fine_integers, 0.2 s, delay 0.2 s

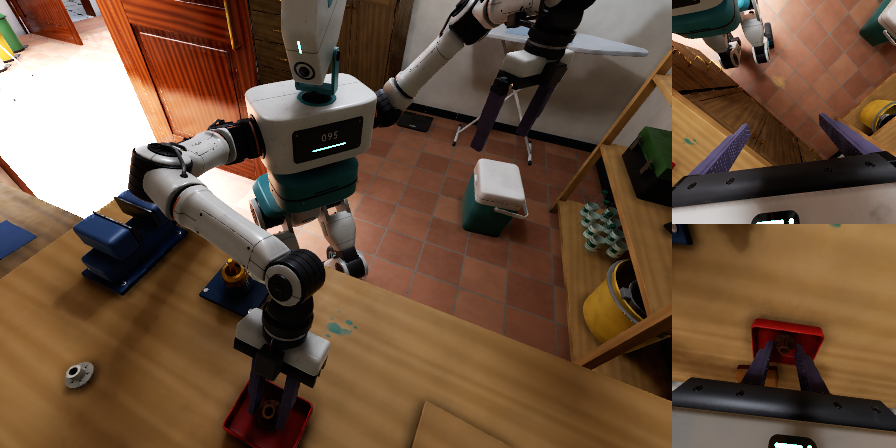R 637 -356 32, 27 -34 -90, 79 62 0, 40. L 435 262 266, 0 0 -100, 0 100 0, 128. Base. Camera 784 -338 606, -59 35 -73, 47 88 4
63709,-35584,3227,11903,24513,-2771,4011,43540,26221,26603,-13,31413,-8,12800,0,0,0

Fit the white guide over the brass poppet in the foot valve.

63238,-36173,6690,11986,24656,-2649,4611,43542,26220,26601,-13,31414,-7,12800,-17,5,-1
